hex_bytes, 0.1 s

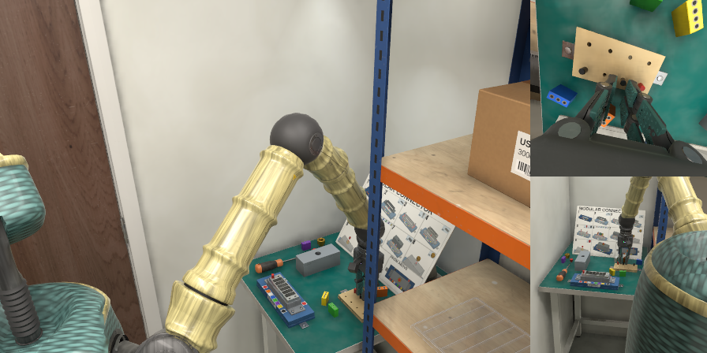R 262 971 1188, 0 100 0, -43 0 90, 18. Camera 1009, -2 43 90, 100 6 0

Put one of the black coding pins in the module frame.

7F98027FD800800800FFF
